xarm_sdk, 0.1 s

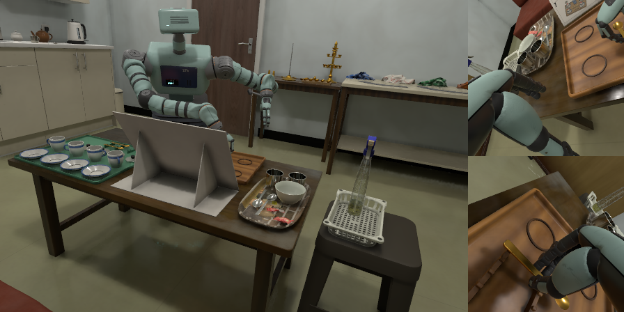R 564 235 39, 1 0 -100, 46 89 0, 6, tips 13 27 104, 18 46 105, 3 46 105. L 450 420 165, 0 0 -100, -100 0 0, 81, tips 13 11 103, 18 -89 104, 3 -89 105. Base. Camera 1774 108 497, -92 12 -36, 11 99 6
right.set_servo_cartesian([563.7, 235.1, 38.9, 180.0, 0.4, 152.4])
right.set_gripper_position(64)
right.move_thumb(12.5, 27.3, 104.5)
right.move_index(17.8, 45.6, 105.4)
right.move_middle(3.0, 46.4, 105.4)
left.set_servo_cartesian([450.2, 419.9, 164.6, 179.8, 0.1, -90.2])
left.set_gripper_position(850)
left.move_thumb(12.6, 10.7, 103.1)
left.move_index(17.8, -89.3, 104.2)
left.move_middle(3.4, -89.4, 105.4)
base.move(0.0, 0.0, 0.0)

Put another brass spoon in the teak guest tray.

right.set_servo_cartesian([563.1, 236.0, 35.8, 180.0, 3.5, 151.9])
right.set_gripper_position(0)
right.move_thumb(12.7, 30.9, 103.6)
right.move_index(17.7, 43.6, 104.8)
right.move_middle(3.9, 45.9, 105.5)
left.set_servo_cartesian([450.2, 419.8, 164.6, 179.8, 0.1, -90.2])
left.move_thumb(12.5, 10.1, 103.2)
left.move_index(17.7, -88.7, 104.3)
left.move_middle(3.4, -89.5, 105.3)
